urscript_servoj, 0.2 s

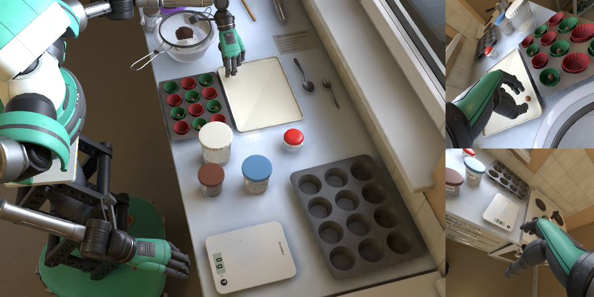R joints 27 146 -54 136 -44 13 163, 297 -435 193, 0 0 -100, 100 0 0, 96, tips 15 -12 123, 21 106 124, 4 106 125, -13 107 122, -28 104 102. L joints 57 49 -53 61 102 -77 -77, 536 319 45, 0 0 -100, -22 98 0, 28, tips 15 -25 124, 23 -68 125, 6 -69 126, -10 -41 66, -21 -39 60. Torso joints 352. Base. Camera 421 -931 1338, 4 58 -82, 99 -10 -2
servoj([0.4744, 2.5530, -0.9452, 2.3793, -0.7728, 0.2225, 2.8465]) # right
rq_move(0) # right
set_thumb([0.015, -0.012, 0.123]) # right
set_index([0.021, 0.106, 0.124]) # right
set_middle([0.004, 0.106, 0.125]) # right
set_ring([-0.013, 0.107, 0.122]) # right
set_little([-0.028, 0.104, 0.102]) # right
servoj([0.9890, 0.8553, -0.9171, 1.0634, 1.7838, -1.3503, -1.3523]) # left
rq_move(180) # left
set_thumb([0.015, -0.025, 0.124]) # left
set_index([0.023, -0.068, 0.125]) # left
set_middle([0.006, -0.069, 0.126]) # left
set_ring([-0.010, -0.041, 0.066]) # left
set_little([-0.021, -0.039, 0.060]) # left
set_torso([0.352])
set_base([0.000, 0.000, 0.0000])

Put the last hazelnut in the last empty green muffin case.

servoj([0.9878, 0.8572, -0.9174, 1.0689, 1.7821, -1.3469, -1.3479]) # left
rq_move(181) # left
set_little([-0.021, -0.039, 0.059]) # left
set_base([0.000, 0.000, -0.0002])
